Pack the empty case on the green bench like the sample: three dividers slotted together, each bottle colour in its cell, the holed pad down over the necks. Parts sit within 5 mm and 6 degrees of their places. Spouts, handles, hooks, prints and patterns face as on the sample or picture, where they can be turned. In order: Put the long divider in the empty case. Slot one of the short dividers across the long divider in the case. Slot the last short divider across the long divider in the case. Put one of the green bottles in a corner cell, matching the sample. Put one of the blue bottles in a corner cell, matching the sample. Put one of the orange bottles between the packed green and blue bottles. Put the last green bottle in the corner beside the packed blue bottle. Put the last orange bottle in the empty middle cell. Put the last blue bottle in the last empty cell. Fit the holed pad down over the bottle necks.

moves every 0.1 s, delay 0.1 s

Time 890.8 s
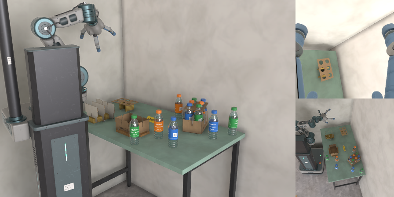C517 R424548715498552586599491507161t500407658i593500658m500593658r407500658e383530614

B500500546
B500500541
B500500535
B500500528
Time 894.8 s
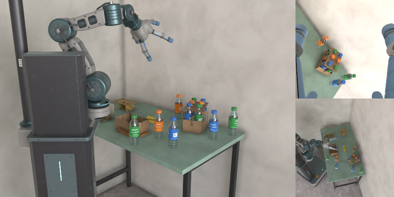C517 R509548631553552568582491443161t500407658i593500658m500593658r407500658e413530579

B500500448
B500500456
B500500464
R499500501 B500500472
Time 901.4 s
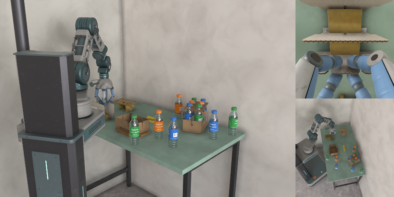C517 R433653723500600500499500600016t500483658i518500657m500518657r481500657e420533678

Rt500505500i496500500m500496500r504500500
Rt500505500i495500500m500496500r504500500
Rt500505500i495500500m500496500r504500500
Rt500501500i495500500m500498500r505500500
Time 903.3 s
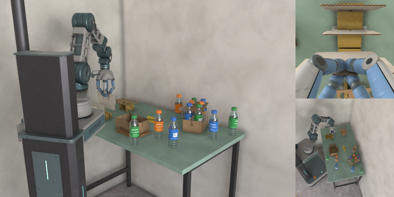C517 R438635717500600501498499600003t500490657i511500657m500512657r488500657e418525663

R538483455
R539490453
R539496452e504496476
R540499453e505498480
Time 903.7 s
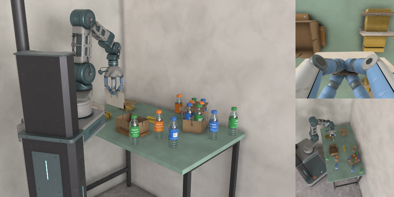C517 R454630697500600501499499600003t500490657i511500657m500512657r488500657e420522649

R539500453
R540501453
R538502455e508499494
R533503460e507500502
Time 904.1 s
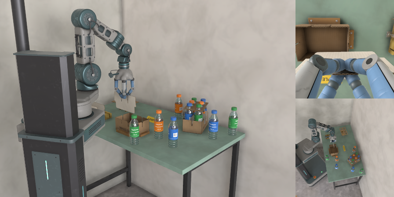C517 R473630675499600501499499600003t500490657i511500657m500512657r488500657e424522643

R522507472e508500506
R513510484e509501507
R507507494
R502502498
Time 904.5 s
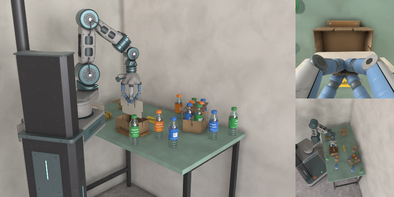C517 R478633668499600500499500600003t500490657i511500657m500512657r488500657e427522645

hold
hold
R500507500499501501500
R501514500498502502500i478499485r521499487e513503510
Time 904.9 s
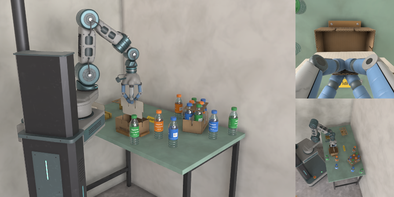C517 R477634668499600500499500600003t500490657i511500657m500512657r488500657e428522645

R501516500
R500515500
R500515499500500500500
R500517500e511505509
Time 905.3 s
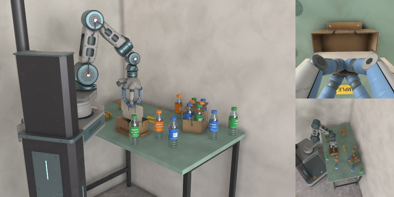C517 R478641668497600498500502600003t500490657i511500657m500512657r488500657e434524649

R500518500e511506509
R499518500
R500517500
R500517500
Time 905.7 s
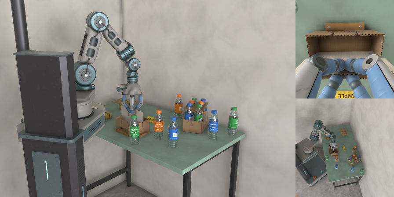C517 R478649668497600498500502600003t500490657i511500657m500512657r488500657e439526652

R500516500
R500515500
R500509500
hold
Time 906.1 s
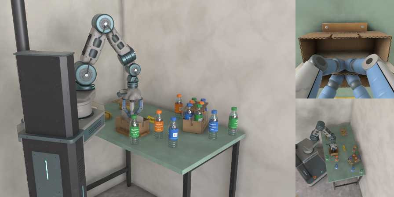C517 R478654668497600498500502600003t500490657i511500657m500512657r488500656e444528654

hold
Ri478499485r521499487
Rt500511494i483499490m500484491r516499491
Rt500504498i494500497m500494497r506500497
R500500500t500499500i501500500m500501500r499500500
Rt500497500i503500500m500503500r497500500
R500498500t500495500i505500500m500505500r495500500
R500487500t500492500i507500500m500507500r493500500
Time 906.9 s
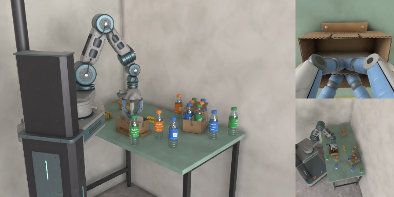C517 R478654668498600499500501600008t500487657i513500657m500514657r485500657e444528654

R498475501t500491500i508500500m500508500r491500500
R488465509501500501500m500505500r495500500
R476461519503500503500t500497500
R464469529505500504500
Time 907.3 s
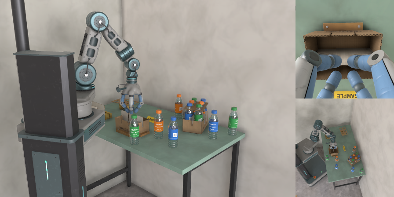C517 R474643671497600500500500600025t500478657i521500657m500522657r478500657e430524650

R457480535506500505500
R453490538506499506500r500500501
R451495539506499506500
R450499539506500507500
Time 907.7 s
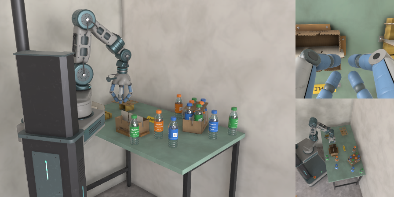C517 R456635686490599508500492600025t500478657i522500657m500522657r477500657e419523648

R451500539507500506500
R453502538507500506500
R457503534506499505500
R469507525505499504500
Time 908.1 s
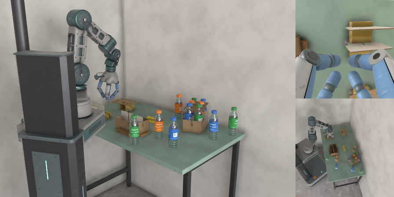C517 R435635703482597516501483599025t500478657i522500657m500522657r477500658e415523651

R482510515504500503500
R492508506
hold
hold
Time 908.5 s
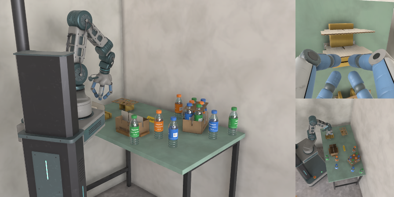C517 R429638709479596520501480598025t500478657i522500657m500522657r477500658e416524654

hold
hold
hold
R500509500
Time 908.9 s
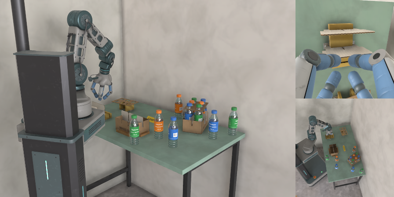C517 R429638708479596521501479598025t500478657i522500657m500522657r477500658e416524654

R501518501
R501524501
R501526500
R500523499
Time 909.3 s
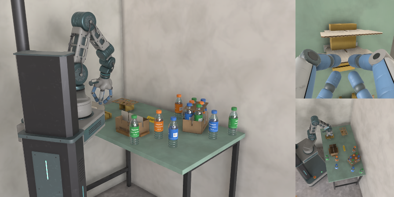C517 R429648709479596520501479598025t500478657i522500657m500522657r477500658e421527661

R500518499
R500510500
hold
R500500500
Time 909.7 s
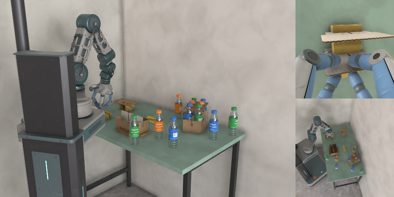C517 R429653709479596521501479598025t500478657i522500657m500522657r477500658e424529664

hold
Rt500504501i496500501m500496501r506500500
hold
Rt500505500i496500500m500496500r506500499
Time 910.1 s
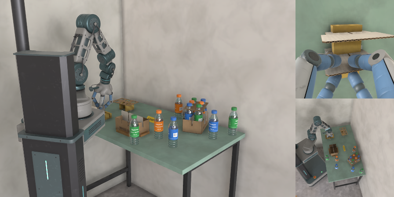C517 R429653709479596521501479598020t500480658i519500658m500520658r481500658e424529664

Rt500506500i494500500m500494500r506500500
Rt500506500i494500500m500494500r505500500
Rt500506500i495500500m500495500r505500500
Ri494500500m500494500r501500500
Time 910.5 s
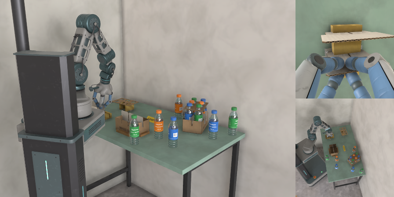C517 R429653709479596521501479598008t500487659i514500658m500514658r486500658e424529664

Rt500505497i494500497m500494497r506500497
Rt500513492i482500489m500482489r519500489
Rt500520487i472500480m500472480r530500480
Rt500521487i469500478m500469478r532500478
Ri471500479
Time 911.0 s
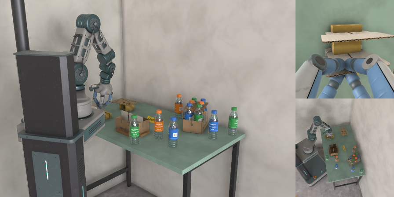C517 R429653709479596521501479598003t500489657i511500657m500511657r489500657e424529664

Rm500471479
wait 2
R500486500
R502472498
R511461489499505500500e475488469
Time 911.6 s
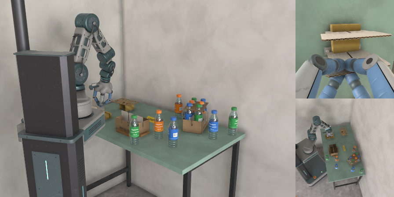C517 R429647708479596521501479598003t500489657i511500657m500511657r489500657e421526660

R521456479498510500500e473489464
R529456469497515500500e475491464
R536461463496520500500e477495471
R538470461495526500500
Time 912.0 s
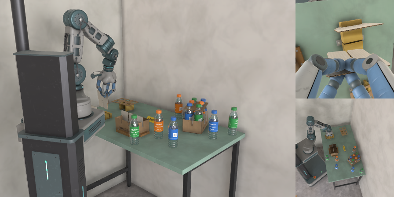C517 R441629696484596521522482596003t500489657i511500657m500511657r489500657e409522645

R537479461495531499500
R536488463496534499500
R534493466497535498500
R531496468498535498500
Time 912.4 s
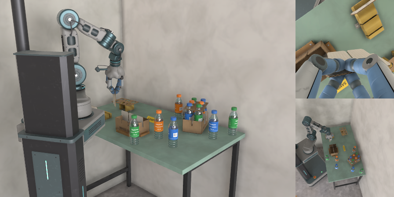C517 R458622679498598521569486571003t500489657i511500657m500511657r489500657e403522641

R529498469499535498500
R529500469501535497500e498499499
R528501470502534497500e500499499
R526501470503533497500
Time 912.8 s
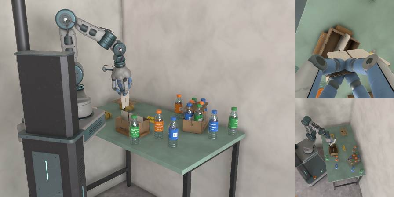C517 R468622667510597521593483534003t500489657i511500657m500511657r489500657e402522641

R527503474504530497500
R519508482503522498500
R510510489502513499500e509500497
R505507495
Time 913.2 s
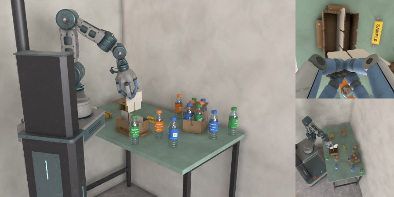C517 R477625659520596521598480500003t500489657i511500657m500511657r489500657e405522641

R501502498500501500500
R500500500
hold
R500501500
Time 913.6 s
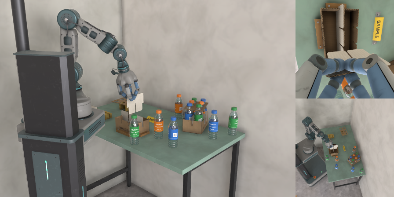C517 R477625658520596521598480499003t500489657i511500657m500511657r489500657e406522641

R500507500501500500500
R499514500
R499516499501500501500
R500516499
